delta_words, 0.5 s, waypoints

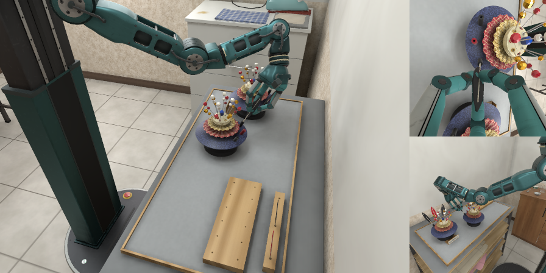R 150 541 807, -49 86 -18, -68 -24 69, 0, tips 0 -8 152, 9 5 152, -6 4 151. Base. Camera 675, -1 63 78, 100 1 0

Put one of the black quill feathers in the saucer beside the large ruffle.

R right 1 down 1 away 1 open 21t500488501i508505501m489507501 B500500500
